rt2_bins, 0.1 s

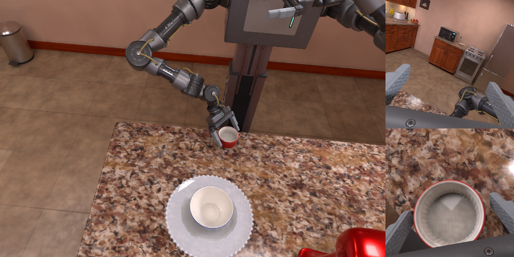R 435 -121 38, 41 50 -76, 78 -63 0, 110. L 402 -104 609, 31 -95 -7, -94 -32 12, 110. Camera 1175 -253 956, -64 -2 -77, -8 100 4

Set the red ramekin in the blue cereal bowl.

0 128 128 128 128 128 128 81 128 128 128 128 128 128 0
